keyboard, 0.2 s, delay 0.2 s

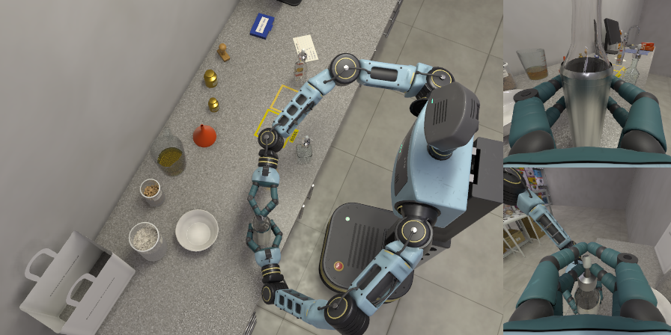R 3 1445 434, -14 21 -97, -99 0 15, 0, tips 19 -6 131, 19 7 130, -19 11 131, -19 -11 131. L 5 1611 431, -18 6 98, 98 -1 19, 51, tips 19 33 130, 19 -35 131, -19 -35 131, -19 33 131. Camera 2669, -2 93 37, 100 2 0

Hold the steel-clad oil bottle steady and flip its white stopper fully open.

R> d2 r8 s6 L> x15
